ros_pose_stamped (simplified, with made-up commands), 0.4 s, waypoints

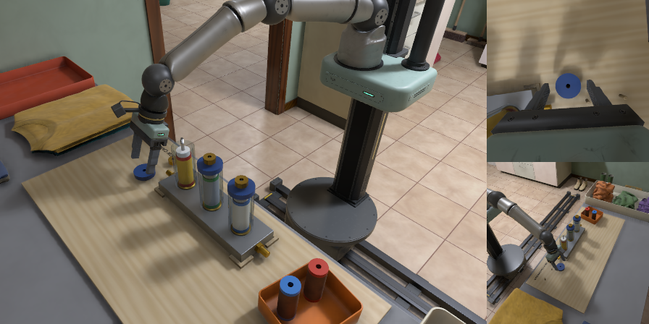R 822 -124 58, 34 -2 -94, -7 -100 0, 72. Base. Camera 1173 619 688, -54 -56 -63, -73 69 1
pose: {position: {x: 0.8223, y: -0.1244, z: 0.0577}, orientation: {x: 0.984, y: -0.036, z: 0.174, w: 0.004}}
gripper: {position: 0.0722}
base: {forward: 0.0000, left: 0.0000, turn_left: 0.000}

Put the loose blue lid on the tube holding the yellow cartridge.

pose: {position: {x: 0.8221, y: -0.1241, z: 0.0333}, orientation: {x: 0.984, y: -0.036, z: 0.172, w: 0.008}}
base: {forward: 0.0000, left: 0.0002, turn_left: 0.000}
